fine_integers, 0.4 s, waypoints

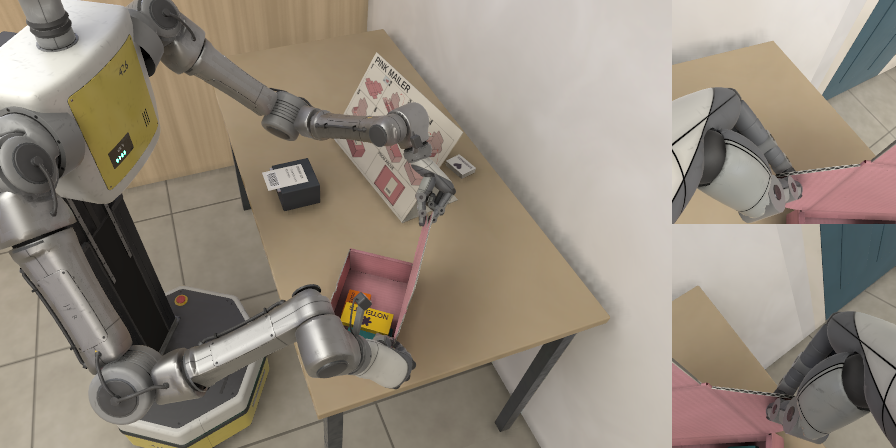R 711 -211 990, 0 70 -71, 90 -31 -31, 0, tips 17 43 133, 18 55 135, 7 49 67, -11 46 60. L 738 119 987, -12 -70 -71, -93 -16 32, 0, tips 17 -41 133, 18 -53 135, 7 -48 68, -11 -45 61. Base. Camera 707 -698 1884, -14 64 -75, 98 22 0
71102,-21148,99006,-20593,-12850,-5235,0,1733,4268,13327,1822,5507,13493,695,4875,6746,-1080,4633,5986,73834,11914,98714,19277,-14333,4468,0,1698,-4056,13333,1840,-5293,13473,701,-4828,6838,-1058,-4505,6116,0,0,0

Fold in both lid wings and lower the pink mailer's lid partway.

69684,-20443,98972,-23153,-8577,-7013,38,2242,8114,11106,2694,1672,10923,695,4873,6730,-1078,4636,5978,72334,11461,98755,22131,-10310,6277,0,2100,-7868,11227,2772,-1372,10851,700,-4843,6806,-1158,-4705,6016,9,-3,2
